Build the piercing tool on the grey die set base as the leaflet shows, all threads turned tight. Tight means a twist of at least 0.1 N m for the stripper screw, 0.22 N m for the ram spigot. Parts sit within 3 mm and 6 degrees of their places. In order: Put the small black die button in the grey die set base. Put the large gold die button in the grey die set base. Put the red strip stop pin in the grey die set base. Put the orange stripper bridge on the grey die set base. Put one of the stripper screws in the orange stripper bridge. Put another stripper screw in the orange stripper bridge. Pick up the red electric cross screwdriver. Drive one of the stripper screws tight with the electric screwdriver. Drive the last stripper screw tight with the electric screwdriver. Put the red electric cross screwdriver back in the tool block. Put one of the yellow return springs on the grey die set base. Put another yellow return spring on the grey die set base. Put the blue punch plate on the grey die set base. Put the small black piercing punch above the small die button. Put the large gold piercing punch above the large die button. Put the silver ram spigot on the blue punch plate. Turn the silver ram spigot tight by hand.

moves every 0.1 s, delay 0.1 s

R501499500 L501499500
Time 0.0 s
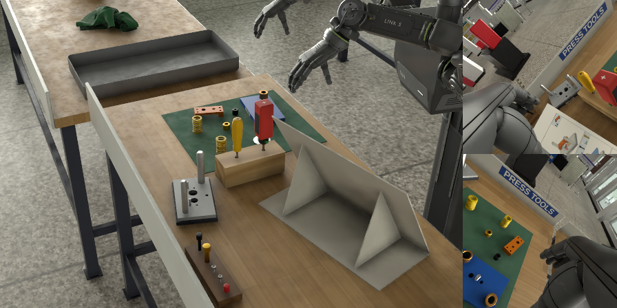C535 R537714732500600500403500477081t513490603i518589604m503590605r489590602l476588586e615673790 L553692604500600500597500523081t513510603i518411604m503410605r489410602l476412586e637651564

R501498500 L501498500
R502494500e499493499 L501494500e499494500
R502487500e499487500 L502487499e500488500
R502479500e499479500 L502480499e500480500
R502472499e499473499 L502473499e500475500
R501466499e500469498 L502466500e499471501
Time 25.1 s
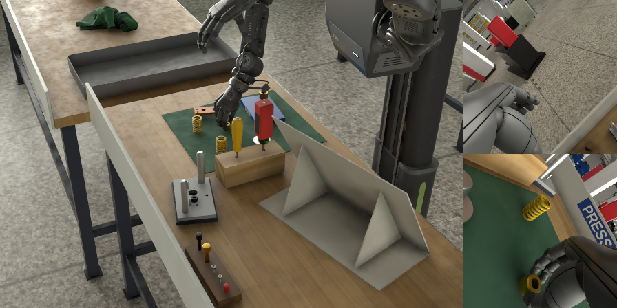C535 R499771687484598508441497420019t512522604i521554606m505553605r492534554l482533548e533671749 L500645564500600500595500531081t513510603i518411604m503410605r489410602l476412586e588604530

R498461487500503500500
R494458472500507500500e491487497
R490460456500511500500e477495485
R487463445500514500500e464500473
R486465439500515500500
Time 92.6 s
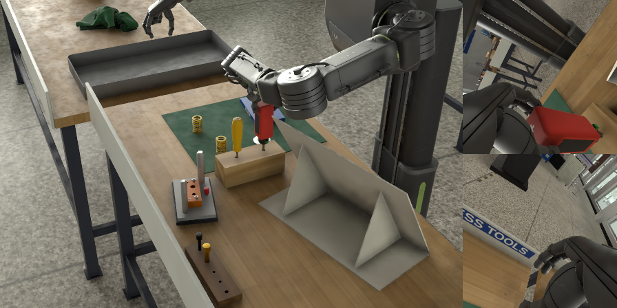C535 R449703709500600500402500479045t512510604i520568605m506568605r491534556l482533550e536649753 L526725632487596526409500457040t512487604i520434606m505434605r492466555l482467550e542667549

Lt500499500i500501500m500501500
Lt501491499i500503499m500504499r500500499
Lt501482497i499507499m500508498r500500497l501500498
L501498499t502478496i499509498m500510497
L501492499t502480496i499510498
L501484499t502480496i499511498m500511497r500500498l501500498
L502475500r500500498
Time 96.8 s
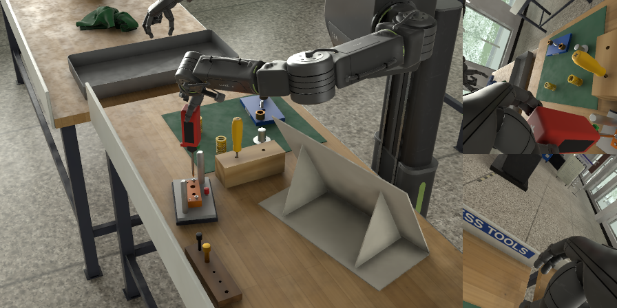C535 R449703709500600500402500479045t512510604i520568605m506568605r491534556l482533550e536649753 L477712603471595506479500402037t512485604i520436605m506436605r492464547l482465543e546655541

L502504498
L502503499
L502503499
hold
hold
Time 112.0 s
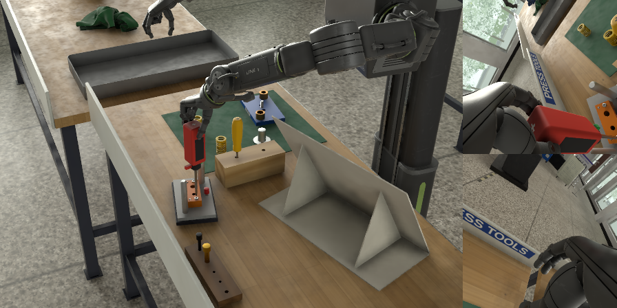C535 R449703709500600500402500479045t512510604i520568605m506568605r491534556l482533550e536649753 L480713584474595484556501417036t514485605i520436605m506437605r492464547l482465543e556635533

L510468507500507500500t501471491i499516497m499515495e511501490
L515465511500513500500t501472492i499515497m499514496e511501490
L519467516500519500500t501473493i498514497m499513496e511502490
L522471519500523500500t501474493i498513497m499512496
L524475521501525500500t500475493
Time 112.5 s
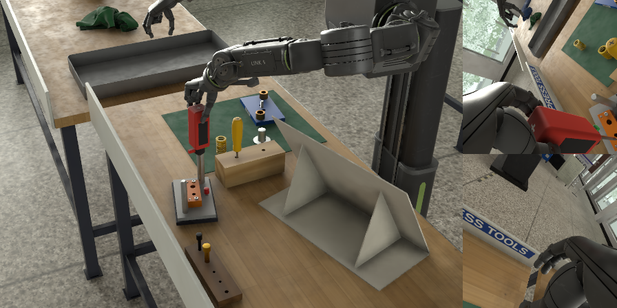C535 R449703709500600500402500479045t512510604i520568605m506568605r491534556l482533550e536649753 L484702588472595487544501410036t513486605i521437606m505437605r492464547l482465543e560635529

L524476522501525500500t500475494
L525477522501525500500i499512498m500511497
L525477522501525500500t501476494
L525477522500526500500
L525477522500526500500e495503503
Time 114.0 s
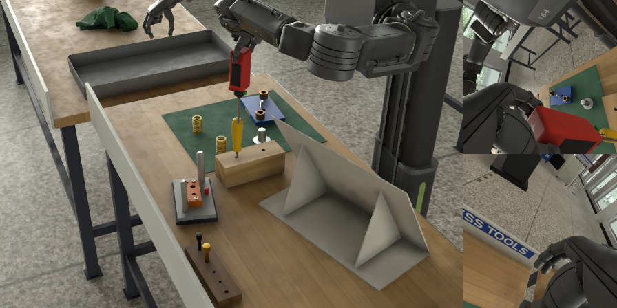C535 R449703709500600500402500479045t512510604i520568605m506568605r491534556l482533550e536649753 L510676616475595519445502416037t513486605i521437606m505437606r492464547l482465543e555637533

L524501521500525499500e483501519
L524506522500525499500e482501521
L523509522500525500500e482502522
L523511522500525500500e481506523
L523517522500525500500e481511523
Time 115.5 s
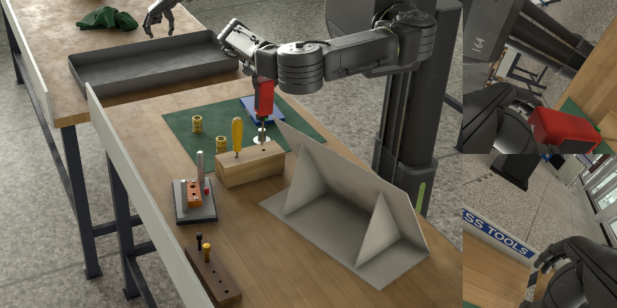C535 R449703709500600500402500479045t512510604i520568605m506568605r491534556l482533550e536649753 L526707632491595530407503464037t512486605i521437606m505437606r492464547l482465543e541653549

hold
hold
hold
L502498498499500499500
L502497497499500498500
L502498497499500498500
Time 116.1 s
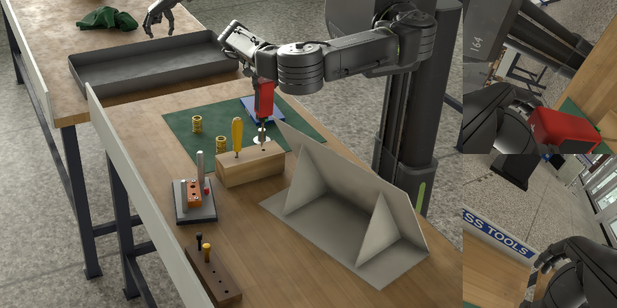C535 R449703709500600500402500479045t512510604i520568605m506568605r491534556l482533550e536649753 L526707632491595530407503464037t512486605i521437606m505437606r492464547l482465543e541653549

L501500497
hold
hold
hold
hold
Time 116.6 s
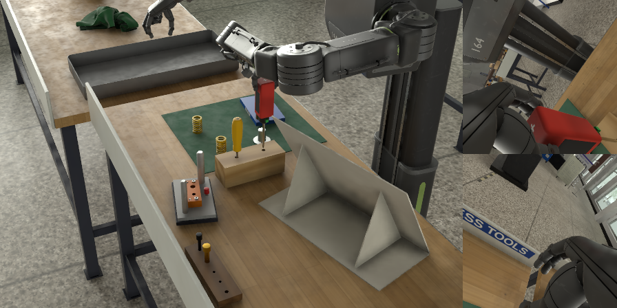C535 R449703709500600500402500479045t512510604i520568605m506568605r491534556l482533550e536649753 L526707631493596529407504464037t512486605i521437606m505437606r492464547l482465543e541654549

L502500500499500500500
L502501500
L502503499
L502504499t503476494
L502505499
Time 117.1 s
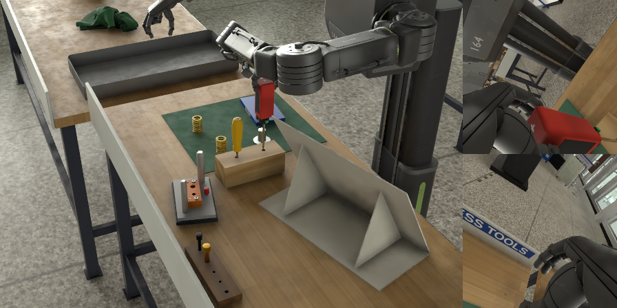C535 R449703709500600500402500479045t512510604i520568605m506568605r491534556l482533550e536649753 L526708632493596528407504464037t512486605i521437606m505437606r492464547l482465543e540654549

L501504499
L501503499
hold
hold
hold
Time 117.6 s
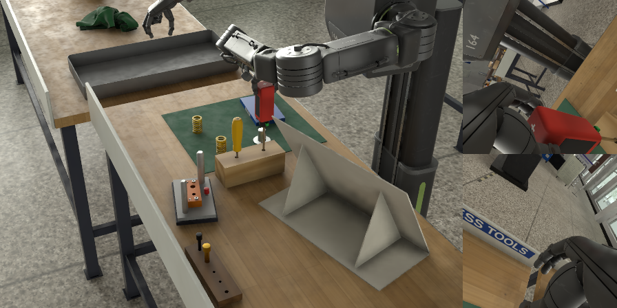C535 R449703709500600500402500479045t512510604i520568605m506568605r491534556l482533550e536649753 L526710631493596528407504464037t513486605i521437606m505437606r492464547l482465543e540655549

hold
L502507499
L502515499
L502522499e499512503
L502523499e498512505
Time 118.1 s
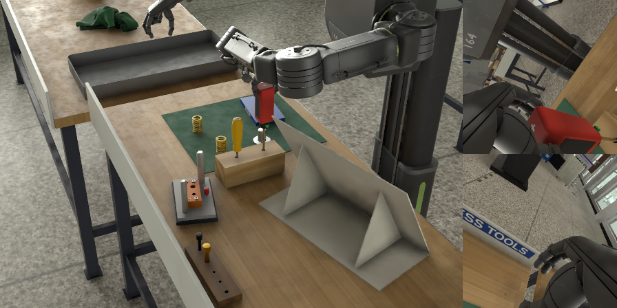C535 R449703709500600500402500479045t512510604i520568605m506568605r491534556l482533550e536649753 L526712631493596528407504464037t513486605i521437606m505437606r492464547l482465543e540656550

L502522499e499512504
L502520500e499511504
L502518500e499510504
L502517499t500482496i499509498m500508498e499509504
L502512499t500494499i500503499m500503499
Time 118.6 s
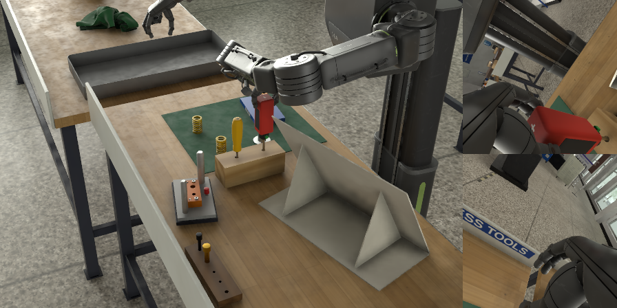C535 R449703709500600500402500479045t512510604i520568605m506568605r491534556l482533550e536649753 L526721632493596528407504464037t513486605i521437606m505437606r492464547l482465543e540661551

Lt500501500i500499500m500499500
Lt500501500i500499500m500499500
Lt500501500i500498500m500498500
Lt500502500i500498500m500498500
Lt500505500i500495500m500495500r500501501l500500501
Lt500508500i499492500m500491500l501502502
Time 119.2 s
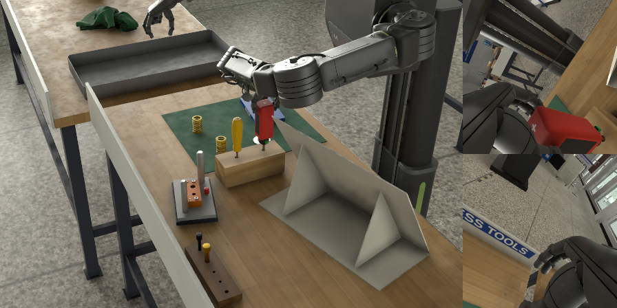C535 R449703709500600500402500479045t512510604i520568605m506568605r491534556l482533550e536649753 L526724632493596528407504464042t513489605i521434606m505434606r492464547l482465543e540663551

Lt500506500m500493500r500502505l500501504
Lt499503500r500501503l500501503
R502498498t500501500i500499500 L502497499t499500500r500501506
R505492495500498500500m500499500 L502489499l501500504
R510488489500496500500 L502477498500499500500t500499500
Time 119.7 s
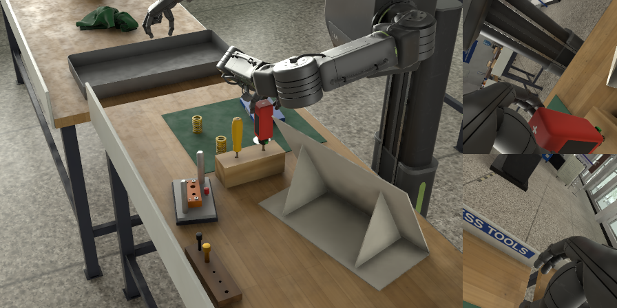C535 R449703709500600500402500479045t512510604i520568605m506568605r491534556l482533550e536649753 L526724632493596528407504464057t513496605i520426606m505426606r492466552l482467546e540663551

R519496479500491500500 L501462495500497500500e503479491
R527510469500486501500 L501453489500494499500r500500501l500500501e507473484
R534524460500482501500 L501456476499488499500
R539533455500479501500 L500467464498482499500
R541538452500478500500 L499477455497477499500
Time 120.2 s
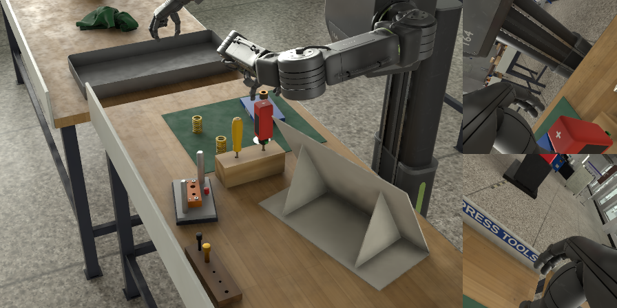C535 R456704701499600500406499467044t513511604i520567605m506568605r491534556l482533550e538650754 L526711629492596527409504458056t512495605i520426606m505426606r492466555l482467550e542655546

R541540451499478500500i500501500 L499483452497475498500e535486458
R541542452499478500500e488509493 L499485451498474498500e538485459
R540543453499478500500 L499486451498474498500
R540545455499479500500 L499486451498474498500
R539545454499479500500 L499486451497474498500
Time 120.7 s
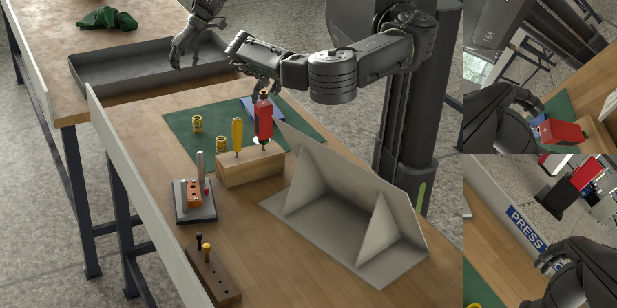C535 R471720683499600500419499441044t513511604i520568605m506568605r491534556l482533550e535652753 L525704610486597520428504431056t512495605i520426606m505426606r492466556l482467550e556649530

R539547455499479500500 L499488451497474497500
R538547455499480500500 L498491451498474497500
R538548457499480500500 L498493451498474497500e542496478
R536547459499481500500 L498495451498474497500e541496481
R531545465499484501500 L498496451498474498500e540497484
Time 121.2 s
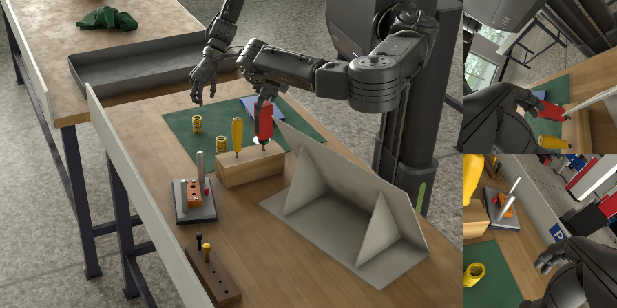C535 R486739665499600499439499421044t513511604i520568605m506568605r491534556l482533550e524658745 L524699591484598512457504410056t512495605i520426606m505426606r492466556l482467550e574647518

R525541471499487501500 L498497451498474498500e539500486
R518535481499491500500 L498497451498474497500e538500488
R511528488 L498497451499475497500
R506519495 L498497451499475497500
L498498452499474497500
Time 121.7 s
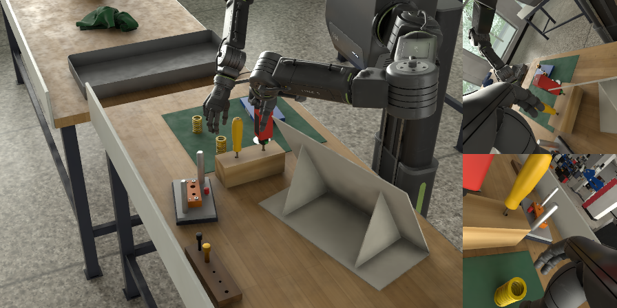C535 R495755654499600498453498412044t513511604i520568605m506568605r491534556l482533550e518668736 L522698571484599504492503400056t512495605i520426606m505426606r492466556l482467550e590646512

L498498452499474497500
L498497452500474497500
L497497451500474497500
L497497451500474497500
L497498451500474497500
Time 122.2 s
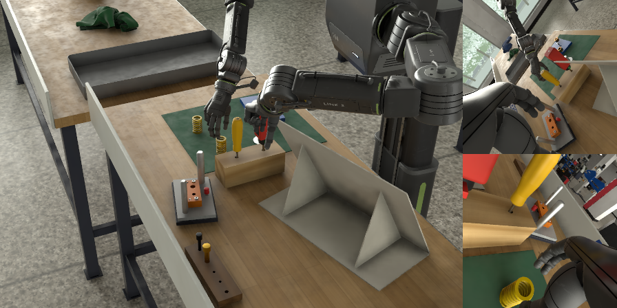C535 R495757654499600498454498411044t513511604i520568605m506568605r491534556l482533550e518670735 L521697551488599499527502404056t512495605i520426606m505426606r492466556l482467550e601648510

L498499451500474497500
L498500451500474497500e514500500
L498500451501474497500e511499500
L497500451501474497500
L497501451501474498500
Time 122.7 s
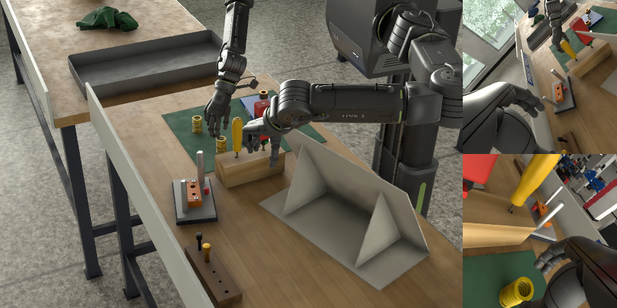C535 R495757654499600498454498411044t513511604i520568605m506568605r491534556l482533550e518670735 L520697532494600497559501419056t512495605i520426606m505426606r492466556l482467550e608649510

L497501451501474498500
L498502451501474498500
L498502452501474498500
L498503453501475498500
L498504457501477499500
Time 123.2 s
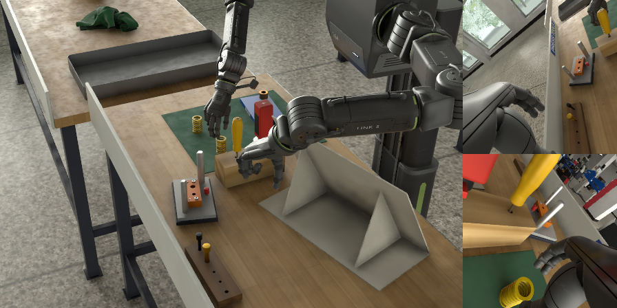C535 R495757654499600498454498411044t513511604i520568605m506568605r491534556l482533550e518670735 L519698512498600498583500445056t512495605i520426606m505426606r492466556l482467550e611650510

L498506463501480499500
L498509471501484499500
L499512479501488499500
L500510487
L501506494500496500500
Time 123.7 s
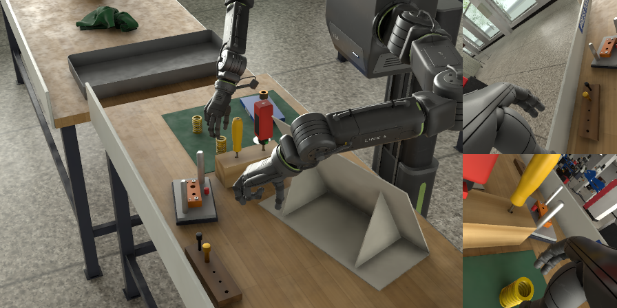C535 R495757653499600498454498411044t513511604i520568605m506568605r491534556l482533550e518670735 L518701497500600500595500468056t512495605i520426606m505426606r492466556l482467550e610650510

hold
hold
hold
hold
hold
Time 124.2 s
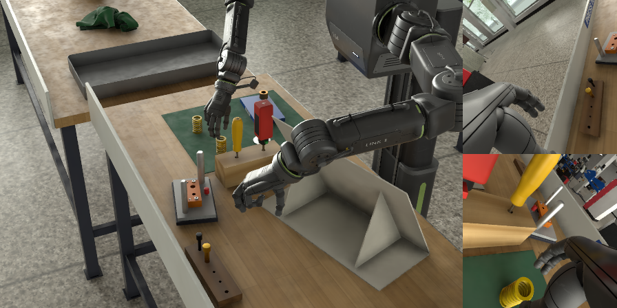C535 R495757654499600498454498411044t513511604i520568605m506568605r491534556l482533550e518670735 L518703495500600500596500472056t512495605i520426606m505426606r492466556l482467550e609651510

R500500501 L500499502
R500500502 L500499503
hold
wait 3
R501505501500499501500
R501511500499499501500
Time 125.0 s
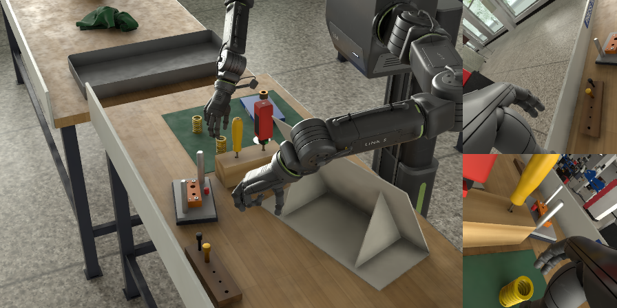C535 R495757654499600498454498411044t513511604i520568605m506568605r491534556l482533550e518670735 L518703496500600500596500472056t512495605i520426606m505426606r492466556l482467550e609651510

R502515500
R502516500
R501514500
R501513501
hold
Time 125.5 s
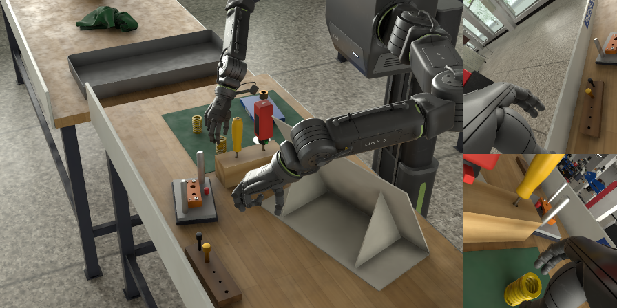C535 R495762654499600497455497411044t513511604i520568605m506568605r491534556l482533550e518674734 L518703496500600500596500472056t512495605i520426606m505426606r492466556l482467550e609651510

hold
hold
Rt500503500i500497500m500497500
Rt500505500i500495500m500495500
Ri500495500
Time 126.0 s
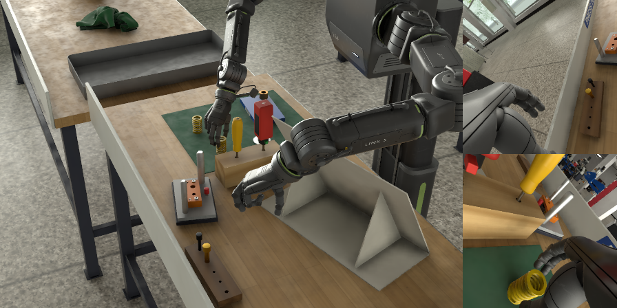C535 R495764654499600497455497411041t513513604i520566605m506566605r491534556l482533550e518675734 L518703496500600500596500472056t512495605i520426606m505426606r492466556l482467550e609651510

Rt500504500i500495500m500495500
Rt500504500i500495500m500495500
Rt500504500i500495500m500495500
Rt500504500i500495500m500495500
Rt500504500i500499500m500495500
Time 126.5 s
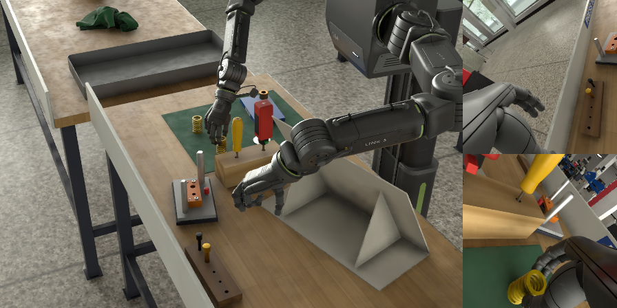C535 R495764654498600497455497411029t513518604i520560605m506559605r491534556l482533550e518675734 L518703496500600500596500472056t512495605i520426606m505426606r492466556l482467550e609651510

Rt500503500i500499500m500499500
Rt500505499i499498499r500500498l500500498
R501499501t500506499i499495499m500497499
R501492501r500500497
R501481500l501500498
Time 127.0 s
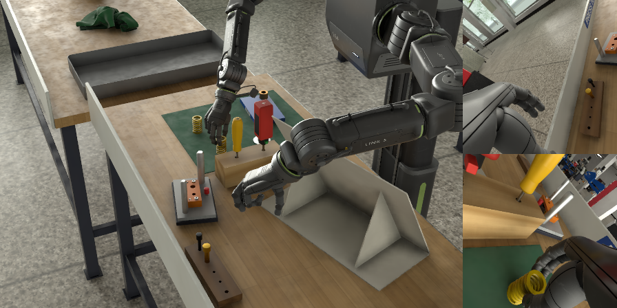C535 R495764654499600497455497411026t513519605i520558605m506558606r491534554l482533548e518675734 L518703496500600500596500472056t512495605i520426606m505426606r492466556l482467550e609651510

R500466500e496475505
R501453500i500497500r500501498l500501498
R501440500
R501432501
R501427501
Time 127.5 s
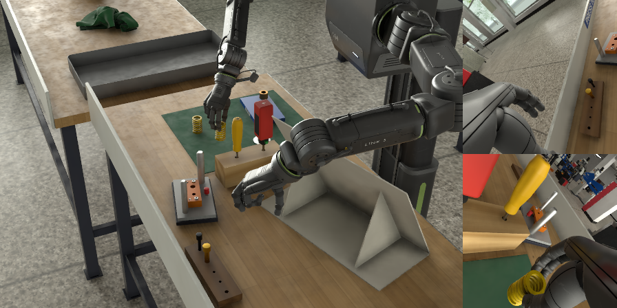C535 R495749654498600497454496411026t512519605i520558606m506557605r491534551l482534546e518666737 L518703496500600500596500472056t512495605i520426606m505426606r492466556l482467550e609651510

R503426499e512466516
R509429492500497500500e509471511 Le498501500
R515434482500495500500 Le497497501
R524448467500491500500
R529461452500488499500 L500499501
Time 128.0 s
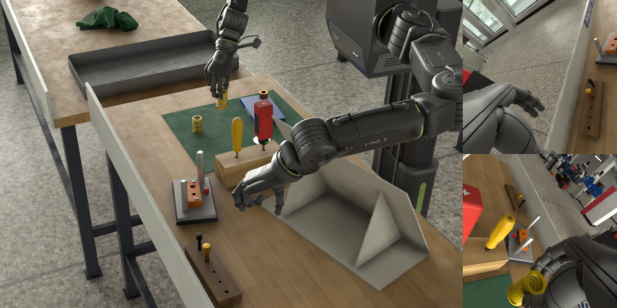C535 R497721651498600497457496410026t512519605i520558606m506557606r491534551l482534546e522653742 L518703496501600500596500472056t512495605i520426606m505426606r492466556l482467550e609651510

R526471441500485499500
R518476434500483500500
R500483433500481500500e462480436
R483491436500479500500e467483432
R464499444499480500500e474490437
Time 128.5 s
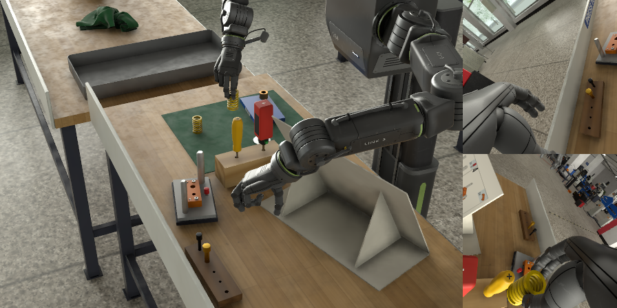C535 R504711627499600498477498403026t512519605i520558606m506557606r491534551l482534546e509646725 L517703496501600500596500472056t512495605i520426606m505426606r492466556l482467550e609650510

R450506453499482500500
R445517465498485500500
R448528475498488501500
R462539486498492501500
R478545495t502506499e496534482
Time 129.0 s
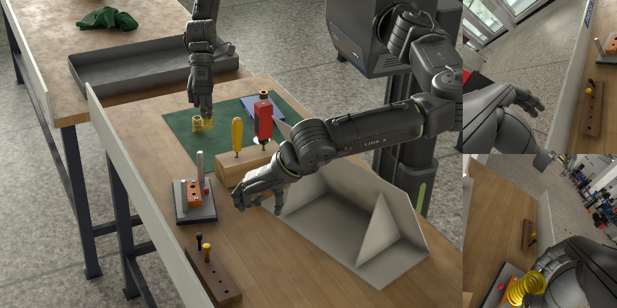C535 R486716610501600498500498400026t512519605i520558606m506557606r491534551l482534546e501648704 L517703496500600500596500472056t512495605i520426606m505426606r492466556l482467550e609650510

R491542500
R498535503
R500522503
hold
hold
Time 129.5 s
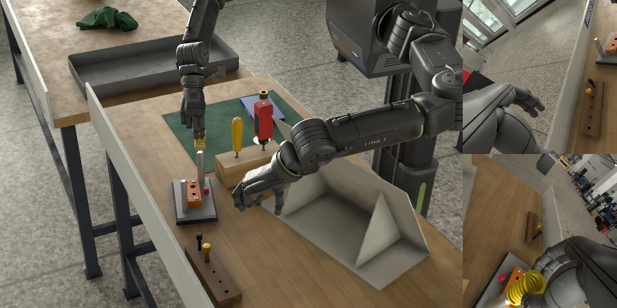C535 R482730609500600497502497400026t514519605i520558606m506557605r491534551l482534546e500658700 L518703496500600500596500472056t512495605i520426606m505426606r492466556l482467550e609650510

hold
Rt499506499
R501499501
R501502501500500499500
R500506502500500497500
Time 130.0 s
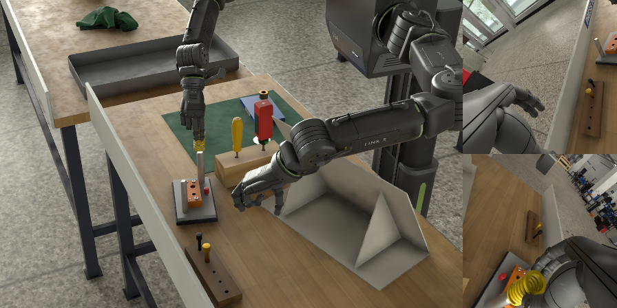C535 R482731609500600497502497400026t513519605i520558606m506557605r491534551l482534546e500659699 L518703496500600500596500472056t512495605i520426606m505426606r492466556l482467550e609650510

R499509503500500495500
R499508503
R500506502500500498500
R501505501
R501504501
